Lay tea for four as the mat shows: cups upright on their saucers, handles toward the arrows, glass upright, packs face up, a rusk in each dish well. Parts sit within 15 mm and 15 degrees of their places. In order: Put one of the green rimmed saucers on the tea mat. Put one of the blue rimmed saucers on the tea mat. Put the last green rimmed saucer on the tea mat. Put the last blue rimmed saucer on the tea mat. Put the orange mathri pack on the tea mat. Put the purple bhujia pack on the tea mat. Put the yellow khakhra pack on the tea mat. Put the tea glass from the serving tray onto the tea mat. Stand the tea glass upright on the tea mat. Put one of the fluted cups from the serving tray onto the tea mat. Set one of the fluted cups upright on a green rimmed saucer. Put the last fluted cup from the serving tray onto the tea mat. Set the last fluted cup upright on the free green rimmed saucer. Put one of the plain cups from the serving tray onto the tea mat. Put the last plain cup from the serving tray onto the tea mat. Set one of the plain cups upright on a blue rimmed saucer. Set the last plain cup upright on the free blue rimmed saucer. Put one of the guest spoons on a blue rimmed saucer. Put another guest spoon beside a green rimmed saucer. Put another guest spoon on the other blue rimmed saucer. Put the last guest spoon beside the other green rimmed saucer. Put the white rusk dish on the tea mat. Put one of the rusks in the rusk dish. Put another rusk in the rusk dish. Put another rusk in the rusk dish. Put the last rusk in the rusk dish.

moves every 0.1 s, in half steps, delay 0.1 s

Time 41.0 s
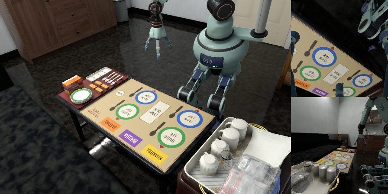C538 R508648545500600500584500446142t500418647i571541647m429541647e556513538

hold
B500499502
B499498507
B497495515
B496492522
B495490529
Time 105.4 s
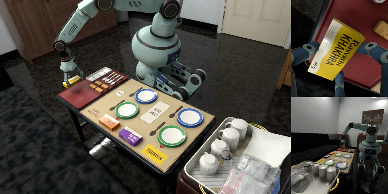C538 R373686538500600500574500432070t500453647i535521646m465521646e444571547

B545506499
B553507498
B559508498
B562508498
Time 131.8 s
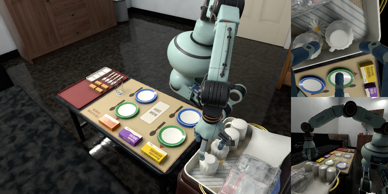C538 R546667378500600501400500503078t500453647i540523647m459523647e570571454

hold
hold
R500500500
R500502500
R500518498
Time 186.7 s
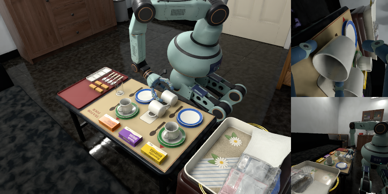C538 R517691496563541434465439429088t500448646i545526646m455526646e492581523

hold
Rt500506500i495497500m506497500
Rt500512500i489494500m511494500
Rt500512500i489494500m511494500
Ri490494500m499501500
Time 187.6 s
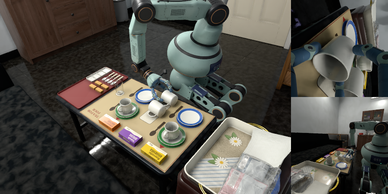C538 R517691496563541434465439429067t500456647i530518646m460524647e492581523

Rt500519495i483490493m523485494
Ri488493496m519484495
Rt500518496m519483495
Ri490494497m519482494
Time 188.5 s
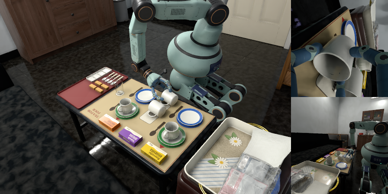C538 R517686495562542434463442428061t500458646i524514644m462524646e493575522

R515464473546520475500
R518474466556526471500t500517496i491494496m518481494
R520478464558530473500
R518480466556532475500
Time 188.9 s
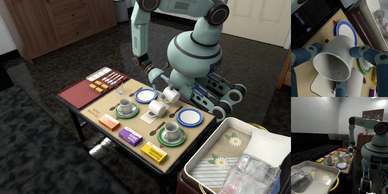C538 R521681490561553441443476421061t500458646i524514644m462524646e501561511

R518482466556534475500
R520484466554536475500i492494496m518480493
R520484464555538477500
R520486464556542481500
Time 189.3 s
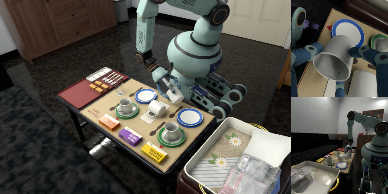C538 R525678482557566451424520438060t500458646i523514644m461523646e512551500

R520488464554544484500
R520492464552544484500
R520494466550546486500
R520496464551550490500i494494497m519480493
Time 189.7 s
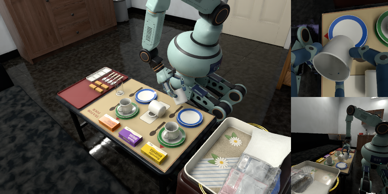C538 R530676474551579465414550486060t500458646i523514644m461523646e525544490

R520498464550550493500
R519500462548552493500
R519502462546554495500
R522502463544554498500
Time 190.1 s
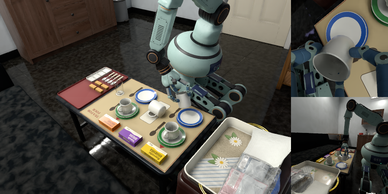C538 R534676466544587478422549539060t500458646i523514644m461523646e538540482

R522502463543554500500
R520504464541554502500
R518508466538552505500i495494497m518479493
R514520475527536503500
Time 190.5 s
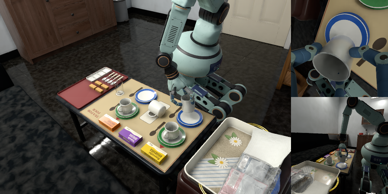C538 R538678459537592490441532575061t500458646i523514644m461523646e549540476

R508530486514522501500
R503522495
R500506500
R498498500500500500500i495496498
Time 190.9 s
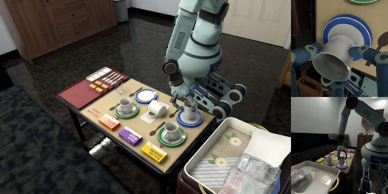C538 R539682457534594494452523585060t500457646i524513644m461522646e550543473

hold
hold
R502514502498500502500
R504526501499500504500
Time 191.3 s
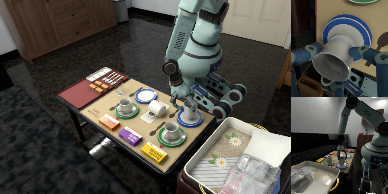C538 R539683457533594494452523585060t500457646i523513644m461522646e550544472

R502526502i496496499m518479493
R500518500
R500508500498500500500
hold
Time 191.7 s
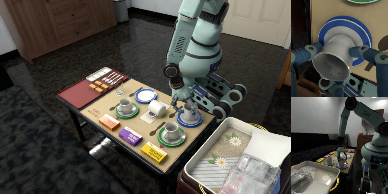C538 R539688457532594493452523585061t500457646i524513644m461522646e549547470

hold
R500500500
Rt500513498i497497499m514484496
Rt500505499i499499499m505494499
Rt500499500i501501500m499501500
R500500500500502500500t500497500i503502500m497502500
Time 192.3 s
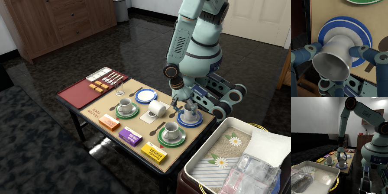C538 R539688457532594493452523585063t500456647i524514644m460523646e549547470

Rt500496500i505503500m496502500
Rt500492500i516509502m493504500
Rt500494500i516509502m495503500
Rt500498500m500500501
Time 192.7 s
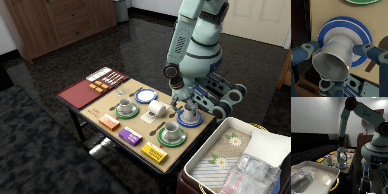C538 R539688457532594493453523585084t500448647i539522646m453527647e549547470

R500498500t500499500i508505500m501499500
R500478500i505503500
R498454502500498500500
R491432508492484500500
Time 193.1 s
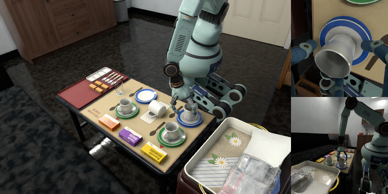C538 R539681457532594492451524584088t500448647i545526646m455526647e551543473

R478426512481470497500
R467448518471458495500
R459476522465448496500
R456488525461444499500
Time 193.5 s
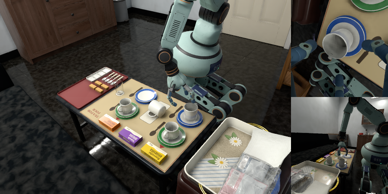C538 R533671460538591484431539560088t500448647i545526646m455526647e546535481

R456490525458444502500
R458492524456446504500
R458494524456448506500
R458494524455448509500
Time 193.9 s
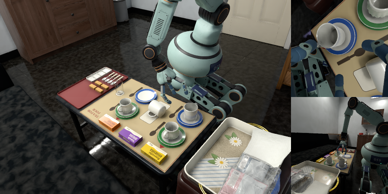C538 R523669466544585471414549512088t500448647i545526646m455526647e534537488

R456496525453448509500
R456500525453450511500
R455502523452452513500
R457504522450454516500
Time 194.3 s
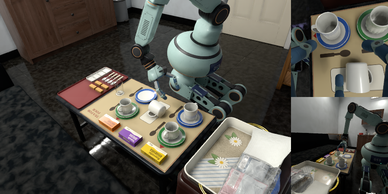C538 R513668471552574458416534457088t500448647i545526646m455526647e521543496

R458506524450456517500
R458508524449458520500
R457510522449460522500
R457512522447462522500
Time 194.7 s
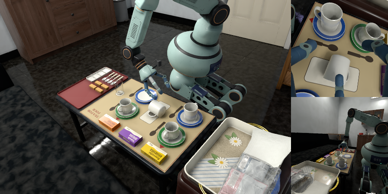C538 R504669475556565449430504429088t500448647i545526646m455526647e510551504

R458512524446464525500
R458516524446466526500
R457524522446468528500
R463548519454474525500
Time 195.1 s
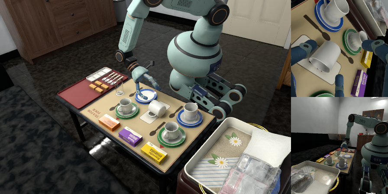C538 R495673480559553439454460421088t500448647i545526646m455526647e500563513

R470568516463480519500
R483564509478488512500
R494548503491496506500
R500526500
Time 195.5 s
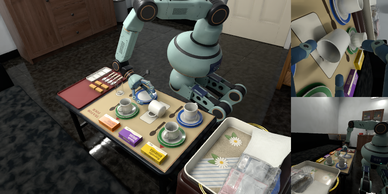C538 R491686482561546436467441426088t500448647i545526646m455526647e494579517

hold
R500500500
hold
R504502497
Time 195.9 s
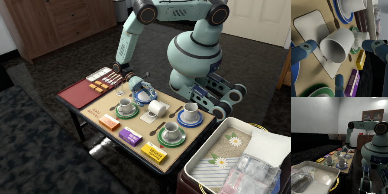C538 R491687482560547435467441426088t500448647i545526646m455526647e494580517

R520510486
R536520473500498502500
R537524469
R529522472
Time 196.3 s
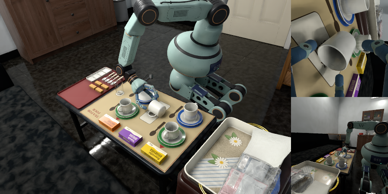C538 R497690478561547436468441426088t500448647i545526646m455526647e495581511

R517512483
R505504495
hold
hold
Rt500506500i495497500m505497500
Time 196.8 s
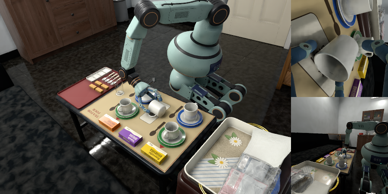C538 R499692476561547436468441426088t500448647i545526646m455526647e496582509

Rt500512500i489494500m511494500
Rt500512500
Rt500512500i490494500m499501500
Rt500498500i490494500
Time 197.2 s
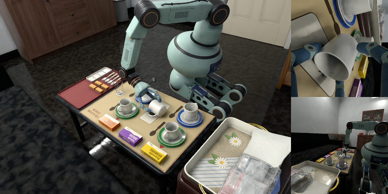C538 R499692476561547436468441426070t500458647i534520646m460524647e496582509

Rt500501499i496498500m502498499
Rt500505499i495497499m514491498
Rt500515497i489494496m520488496
Rt500519495i483490493m523486494
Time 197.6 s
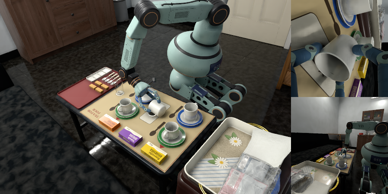C538 R499692476561547436468441426063t500459647i529516646m462524646e496582509

Rm521485494
hold
hold
R500474500500500498500m521484494
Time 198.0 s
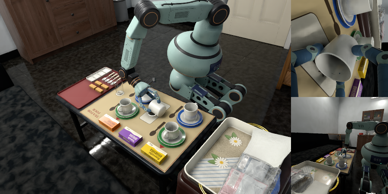C538 R499691476561547436468441426062t500460646i528516646m462524646e496582509

R498450502505502495500
R496440511524512487500
R492444520541522478500
R486460525550528472500
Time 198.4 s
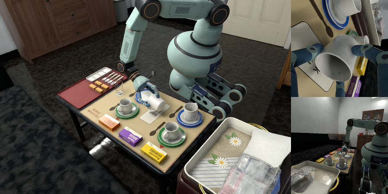C538 R498681478560552439456458421062t500460646i528516646m462524646e499569510

R485476527553532470500i484492494m520483494
R487482527556534471500
R487484527556536473500
R486486525554538475500
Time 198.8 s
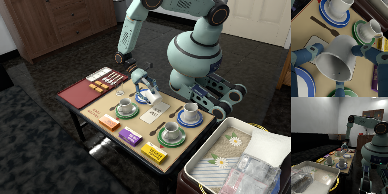C538 R495676484558564449432503427062t500460646i528516646m461524646e501560512

R487488527555540477500
R487490527555542479500
R487492527553544480500
R487494527552544482500
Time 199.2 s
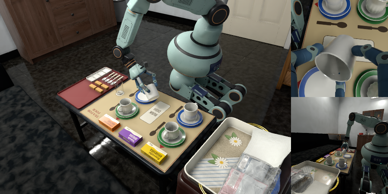C538 R492675490554574460417540461062t500460646i528516646m461524646e504554512

R485496527552546486500
R485498527551548488500
R487500527551550488500
R487504527549552491500
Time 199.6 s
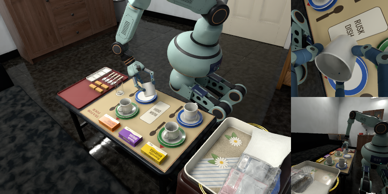C538 R489674497549582472417554511062t500460646i528516646m461524646e506550512

R487506527548552493500i486491494m521483494
R487506527548552495500
R487506527546554497500
R487506527545554502500
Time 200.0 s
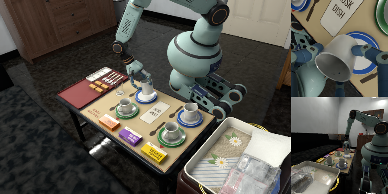C538 R485677504543589486437541566062t500460646i528516646m461524646e508549511

R486510525541550502500
R491522516527536503500
R496532509514520501500
R499522504
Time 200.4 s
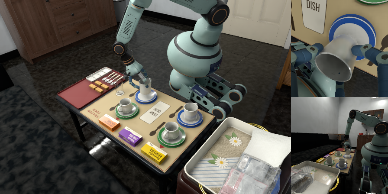C538 R483681508539592492453527584062t500460646i528516646m461524646e507551510

Rm520482493
hold
hold
R500514500
R502526500
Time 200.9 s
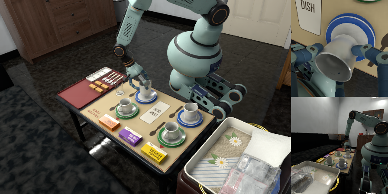C538 R483683508539592493454527585062t500460646i528516645m461523646e506552510

R502526500
R500520500
R500510500500500502500
hold
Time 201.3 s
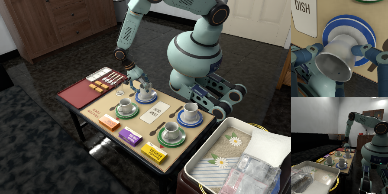C538 R484688508539592493454526585062t500460646i528516645m461523646e505555509

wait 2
R500500500t500508499i493495498m510491498
Rt500499500i499500500m500500501
Rt500498500i502501500m498501500
Rt500497500i503502500m497502500
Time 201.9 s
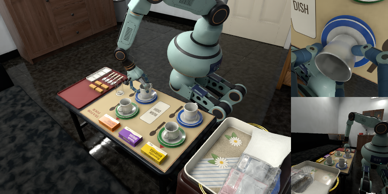C538 R484688508539592493454526585066t500457646i529517646m460524647e505555509

Rt500492500i514508500m493504499
Rt500491500m493503500
Rt500495500m497501500
R500498500i505503500m502498500
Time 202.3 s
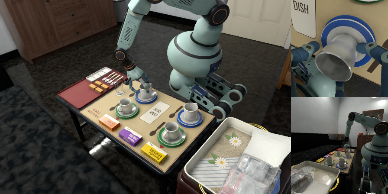C538 R484688508539592493454526585084t500450646i540523646m454527647e505555509

R500482500
R500464500
R500448500
R500442500
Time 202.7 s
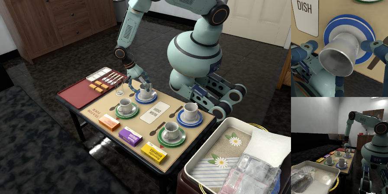C538 R484681508538592493453526585085t500450646i543525646m456525647e507550510

R500450500
R500464502
R500480500
hold
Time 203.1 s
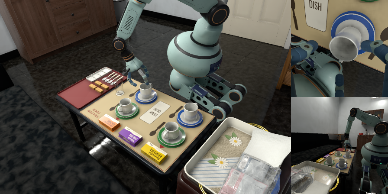C538 R484672508538592493453526585085t500450646i543525646m456525647e511544511

hold
hold
B499500500
B493503500
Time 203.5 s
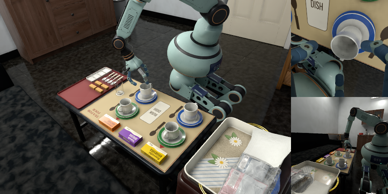C538 R483672508539592493454526585085t500450646i543525646m456525647e511544511

B483508500
B470513500
B459518500
B451521500
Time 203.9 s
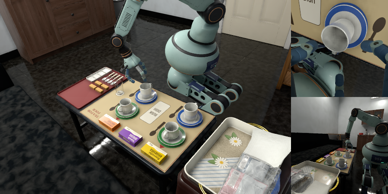C538 R477672522539592493453526585085t500450646i543525646m456525647e506544523

B446523500
B445524500
B446523500
B450521500
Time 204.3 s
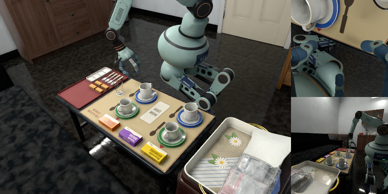C538 R467672543539592493454526585084t500450646i543525646m456525647e495544547

B457518500
B467514500
R502500500500502500500 B480509500
B492504500
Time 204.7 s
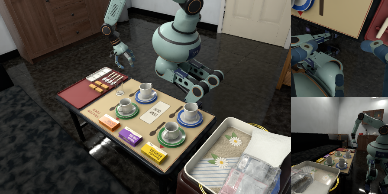C538 R460672559539592492454527585084t500450646i543525646m456525647e488544562

hold
hold
R500476500t500511500i491495500m509495500 B499500500
R498454502498496500500t500512500i489494500m510494500
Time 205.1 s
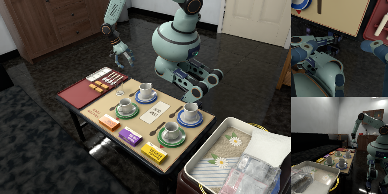C538 R460669559538592492454526585075t500455647i539523646m460523647e489542563

R493456503493480503500t500512500i489494500m510494500
R485468505485460509500t500512500i490494500m510494500
R479488506480446512500t500512500i490494500m510494500
R477508506480438512500t500512500i490494500m510494500
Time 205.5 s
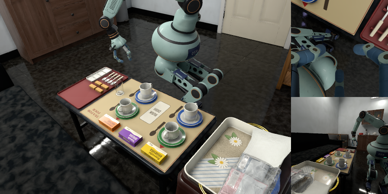C538 R457663560535593492432531567049t500469647i528516646m471517647e491538565

R475520507480436512500t500512500i490494500m511494500
R475520507480434512500t500505500i491495500m510494500
R475518507480434512500t500505500i496498500m505497500
R475518507482434512500t500501500i499500500
